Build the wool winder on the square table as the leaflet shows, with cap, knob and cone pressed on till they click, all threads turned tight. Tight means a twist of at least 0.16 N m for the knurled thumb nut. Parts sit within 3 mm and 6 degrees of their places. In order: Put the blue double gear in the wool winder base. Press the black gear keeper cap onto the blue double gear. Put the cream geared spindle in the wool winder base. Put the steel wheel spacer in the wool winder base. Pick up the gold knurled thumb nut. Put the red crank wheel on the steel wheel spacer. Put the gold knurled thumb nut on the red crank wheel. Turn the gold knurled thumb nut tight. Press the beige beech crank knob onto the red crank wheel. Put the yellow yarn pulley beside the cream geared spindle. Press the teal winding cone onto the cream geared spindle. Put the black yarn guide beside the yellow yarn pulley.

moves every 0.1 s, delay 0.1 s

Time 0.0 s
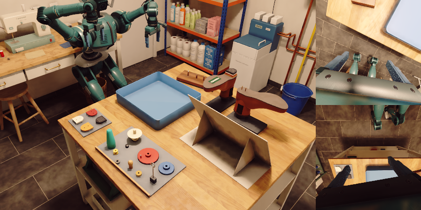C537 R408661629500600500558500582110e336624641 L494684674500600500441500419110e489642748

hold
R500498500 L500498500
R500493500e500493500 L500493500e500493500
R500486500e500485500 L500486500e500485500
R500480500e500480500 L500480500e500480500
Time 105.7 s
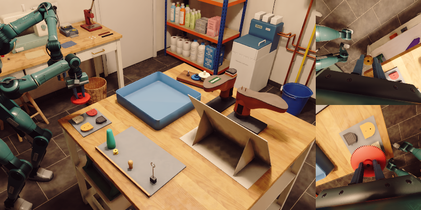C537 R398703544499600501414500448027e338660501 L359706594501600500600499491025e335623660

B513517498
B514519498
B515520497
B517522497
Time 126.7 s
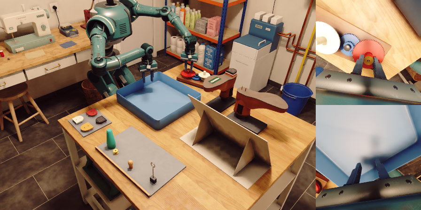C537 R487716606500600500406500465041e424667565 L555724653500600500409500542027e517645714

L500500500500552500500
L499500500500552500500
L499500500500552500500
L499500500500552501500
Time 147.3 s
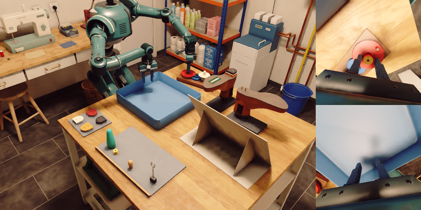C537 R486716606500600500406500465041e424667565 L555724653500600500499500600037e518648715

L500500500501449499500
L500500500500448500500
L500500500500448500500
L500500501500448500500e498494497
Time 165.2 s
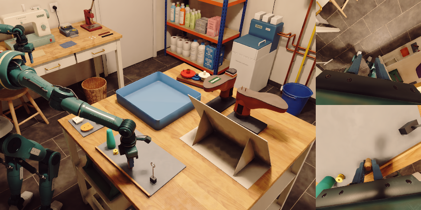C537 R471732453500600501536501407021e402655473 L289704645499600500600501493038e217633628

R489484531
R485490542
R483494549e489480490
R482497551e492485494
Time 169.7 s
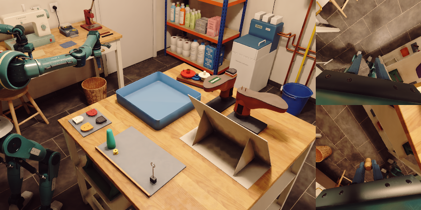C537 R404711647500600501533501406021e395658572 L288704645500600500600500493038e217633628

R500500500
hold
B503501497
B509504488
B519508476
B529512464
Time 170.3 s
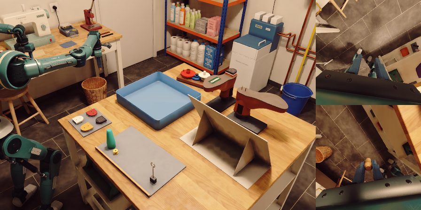C537 R405711646500600501532501405021e395658572 L290703646500600500600500491038e218633630

B538515453
B545517443
B551519436
B556521430
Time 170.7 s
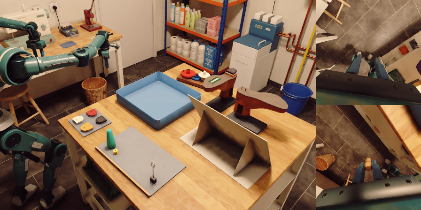C537 R420711645501600501518501402021e400658572 L306703661500600500598500478038e232633655

B559522426
B561522424
B560521425
B557521428
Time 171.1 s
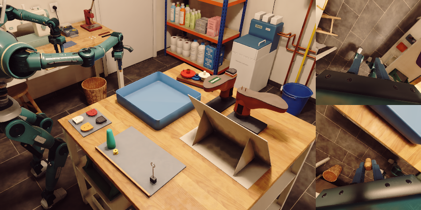C537 R443711639501600501496501400021e408658572 L336704680500600500590500457038e263633690

B553520433
B548518439
B541515448
B532513459
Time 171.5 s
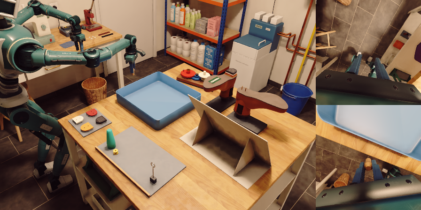C537 R464711628501600501476501403021e415658570 L367704690500600500579500439038e297633715

B523510470
B514506482
B506502493
B507500499
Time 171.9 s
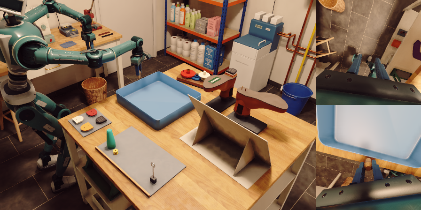C537 R472712622501600501466501406021e418658569 L382704693500600500573501432038e315633725

B516501498
B527503496
B537504494
B546505492
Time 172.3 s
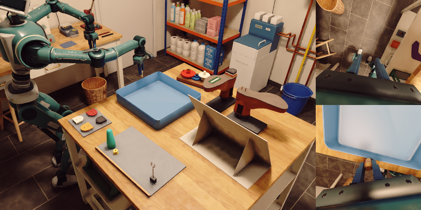C537 R477711624501600501466501406021e423658572 L387703696500600501572500431038e321633728

B554506490
B559506490
B563506490
B566506489
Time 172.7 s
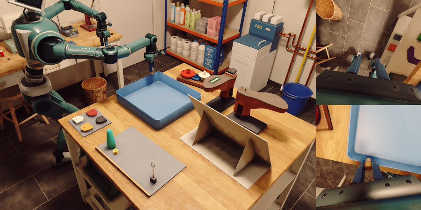C537 R496711634501600501463501407021e440658583 L408704708500600500571500429038e342633742

B567506488
B565507489
B563507490
B559506490
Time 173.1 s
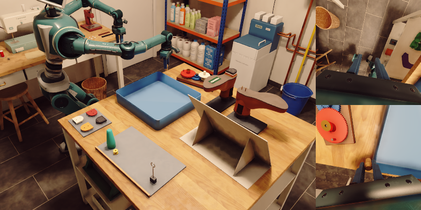C537 R520712645501600501460501408021e462658596 L434704723500600500568501427038e370633759

B553505491
B546504492
B538503493
B529503495
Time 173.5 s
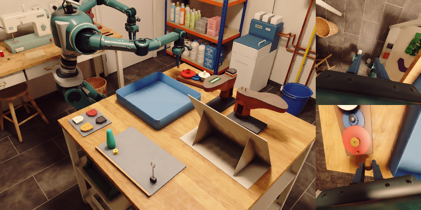C537 R540712654501600501457501410021e480658607 L456704734500600500566501425038e393633772

B519502497
B508501499
hold
hold
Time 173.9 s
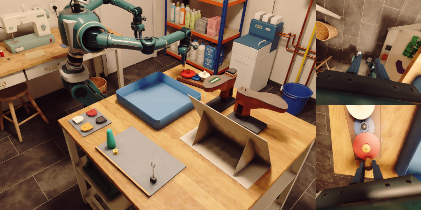C537 R547712657501600501456501410021e488658611 L465704738500600500565501424038e402633776

hold
hold
hold
hold
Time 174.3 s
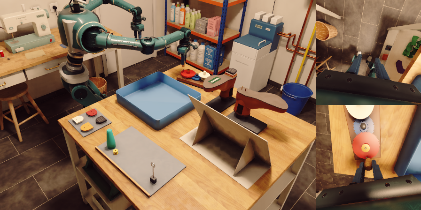C537 R547711657501600501456501410021e487658610 L464704738500600500565500424038e401633776

R501506502
R502512504500500501500
R501514503
R500513501
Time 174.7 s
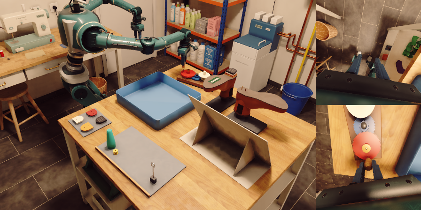C537 R547714658500600501456501410021e487659612 L464704738500600500565500424038e401633776

R500511500
R500507500
R500504500
hold
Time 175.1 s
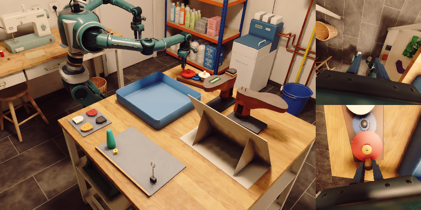C537 R547719658500600501456501410021e487661613 L464704738500600500565500424038e401633776

hold
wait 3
R499499499
hold
hold
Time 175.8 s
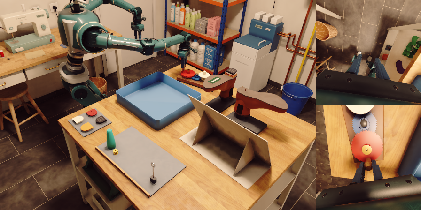C537 R547719658500600501456501410021e487661613 L464704738500600500565500424038e401633776

hold
R500504500
R499509500
R499511500
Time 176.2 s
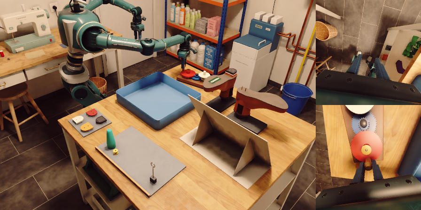C537 R547720658500600501456501410021e487661613 L464704738500600500565500424038e401633776

R499511500
R500509501
R499510500
R499511500
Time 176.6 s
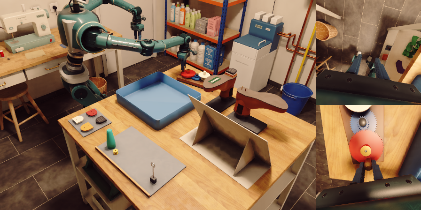C537 R547722658501600501456501410021e487662613 L464703738500600500565500424038e401633776

R499509500
R499505500
R500501500
R500498500
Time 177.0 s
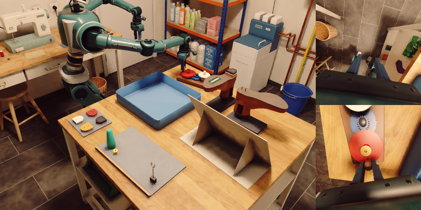C537 R547722658501600500456501410021e487663613 L464704738500600500565500424038e401633776

R500496500
hold
R500496500
hold
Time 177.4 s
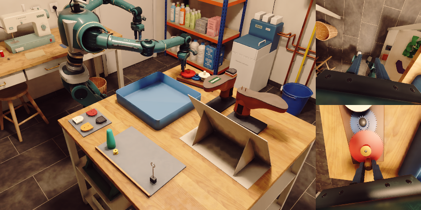C537 R547722658500600501456501410021e487662613 L465704738500600500565501424038e401633776

hold
R499499501
R499500501500500500511
hold
hold
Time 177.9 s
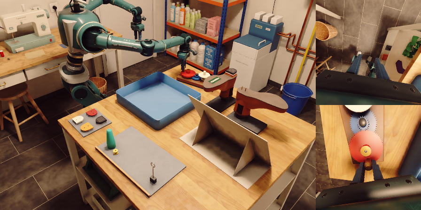C537 R547722658500600501456501410022e487662613 L464704738500600500565500424038e401633776

hold
R500499499
R500487499
R499476497500499500509
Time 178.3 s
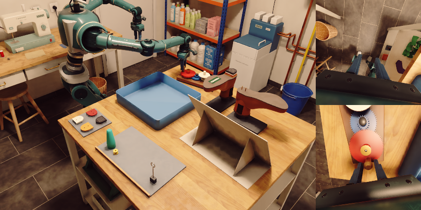C537 R547722658500600501456501410032e487662613 L464704738500600500565500424038e401633776

R494474488500496500500
R488479477500493500500
R482488464500489500500
R477495456500486500500
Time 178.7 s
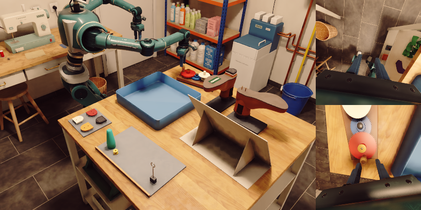C537 R544712653500600501462501408041e487659604 L464704738500600500565500424038e401633776

R476498452500485501500
R475499451500484501500
R475499451500484501500
R475499451500485501500
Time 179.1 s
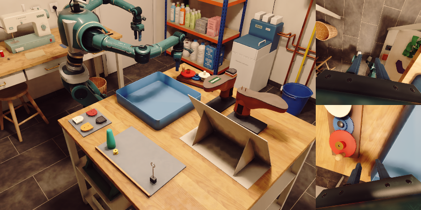C537 R534710632501600501483501401041e480658580 L464704738500600500565500424038e401633776

R475499452500485501500
R475499452500484501500
R475499451500484500500
R475499451500485500500
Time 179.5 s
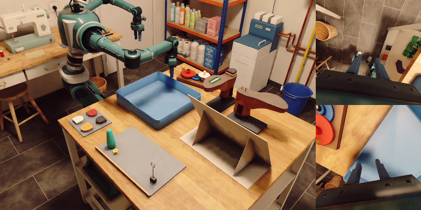C537 R522709611500600501507501400041e468655560 L464704738500600500565500424038e401633776

R475498451500485501500
R475498452499485501500
R475499452499485500500
R475498451500485501500
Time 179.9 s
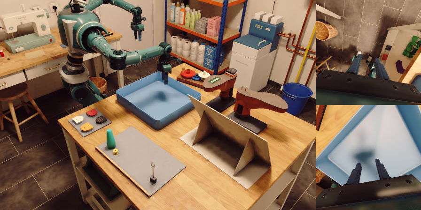C537 R511709590501600500529500404041e451648546 L464704738500600500565500424038e401633776

R475498451500485501500
R476498452500484500500e460487486
R475498451500484500500
R475499451500485501500
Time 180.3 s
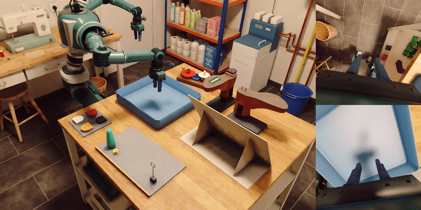C537 R500708569500600501551500414041e433641538 L464704738500600500565500424038e401633776

R475499451499485501500
R476498452500484500500
R474498452500484500500
R475498451500485500500e471498499
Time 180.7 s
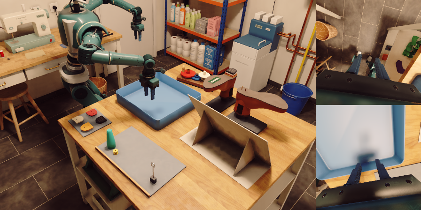C537 R489707548500600501569500428041e417635536 L464704738500600500565500424038e401633776

R475498452500485501500
R475498452499484501500
R475498452499484500500
R475498451500485500500
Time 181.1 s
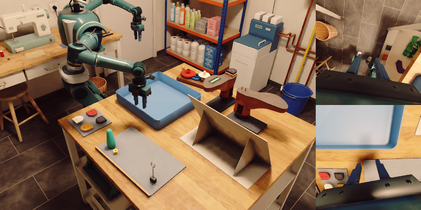C537 R478707527500600501584500446041e406634536 L464704738500600500565500424038e401633776

R475498451500485501500e489507500
R475498452500484501500
R475498452500484500500
R475498452499484500500
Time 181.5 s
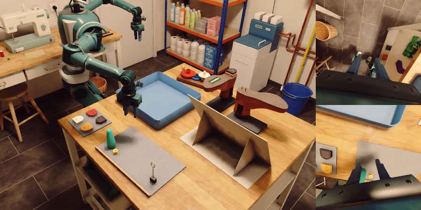C537 R467706505500600501594500467041e401636536 L464704738500600500565500424038e401634776

R475499452499484500500
R476502454500485500500
R480509460500487501500
R485519470499490501500
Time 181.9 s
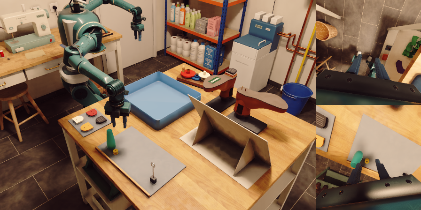C537 R456706484501600501599499489041e402639535 L464704738500600500565500424038e401633776

R492533483499494500500
R497542493e509525499 Le500500500
R500536498e507522499
R501525499
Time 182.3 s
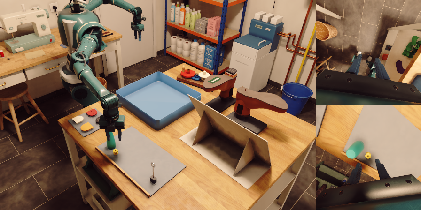C537 R451719476500600501600500499041e408648534 L464704738500600500565500424038e401633776

R501512500
hold
R500500500
hold
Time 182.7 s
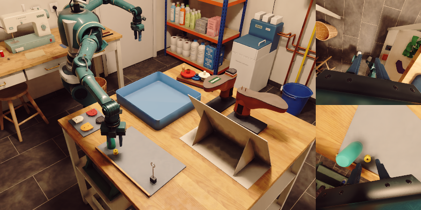C537 R451726476500600501600500499041e410652534 L464704738500600500565500424038e401634776

R500502500
R498509499
R497518499
R498523499
R499523499
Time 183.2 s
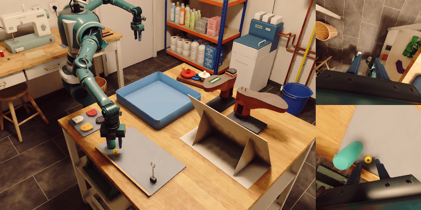C537 R451730475500600501600500499041e410654535 L464704738500600500565500424038e401634776

R500518499
R500512500
R500506500
hold
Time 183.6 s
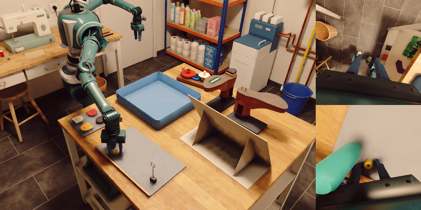C537 R450738475500600501600500499041e413659535 L464704738500600500565500424038e401633776

hold
R500500500500500500460
hold
hold
hold
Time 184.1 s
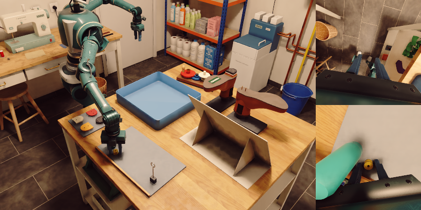C537 R450739475500600501600500499032e413659535 L464704738500600500565500424038e401634776

hold
hold
hold
hold
R500488500
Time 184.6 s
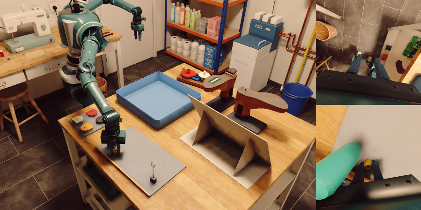C537 R450739475500600501600500499022e413659535 L464704738500600500565500424038e401634776

R500473500
R499460501
R500453501
R502450502e489476500
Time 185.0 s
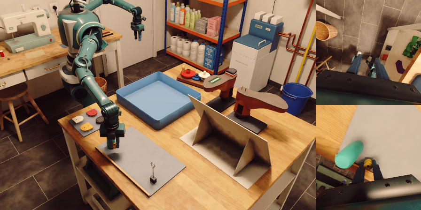C537 R450725475500600500600500499022e410652534 L464704738500600500565500424038e401634776

R505453506500501500500
R512466515500504500500
R521481525501506500500
R529494534501508499500
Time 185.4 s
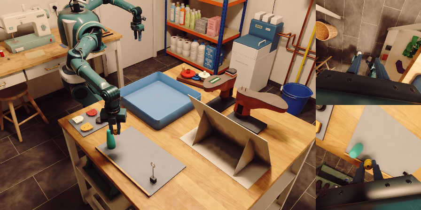C537 R454708480500600500600500495022e405642535 L464704738500600500565500424038e401633776

R534502539500510499500
R535505540500510500500
R535506540501510500500e510500500
R535506540501511499500e514502499
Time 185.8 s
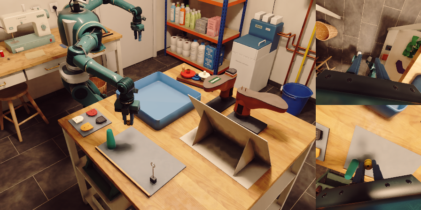C537 R469708496500600500598500481022e406638535 L464704738500600500565500424038e401633776

R536505541500511499500e515501500
R535505541500510500500
R535505541500510500500
R535506540500510500500
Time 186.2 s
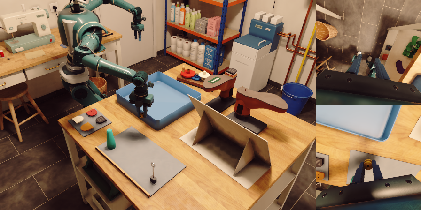C537 R484710514500600500594500466022e413638535 L464704738500600500565500424038e401633776

R535505540500510499500
R535505541501510499500
R535505541501510500500e529512505
R535505540500510500500
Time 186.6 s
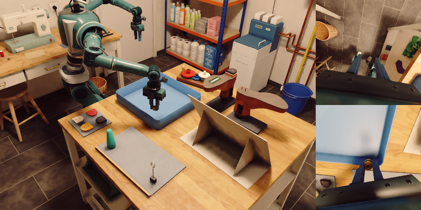C537 R500712532501600501588500452022e425639536 L464704738500600501565500424038e401633776

R535505540500510500500
R534505540500510500500
R535505540500510499500
R535505540500510499500
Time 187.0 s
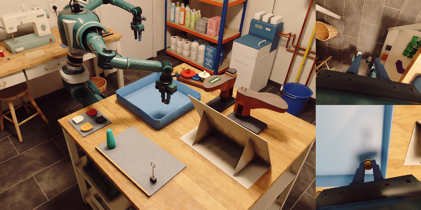C537 R513714547500600501580500441022e440645540 L464704738500600501565500424038e401633776

R533505539500510500500
R528504534500509500500
R522503526500507499500
R512501514
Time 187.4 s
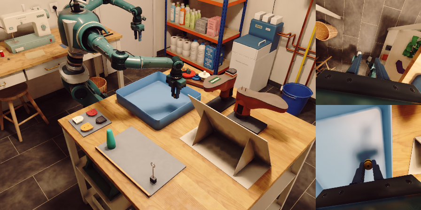C537 R529717565500600501570500428022e455650548 L464704738500600500565501424038e401633776

R504500504
hold
hold
hold
B506502500
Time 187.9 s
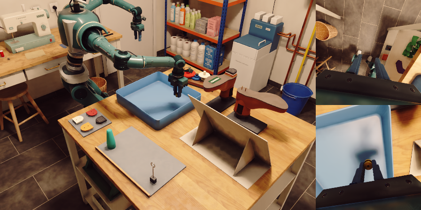C537 R531717567501600501569500427022e458651551 L464704738500600500565500424038e401633776

B516506500
R501501501 B528510500
R501501502499500501500 B539513500
B548516500
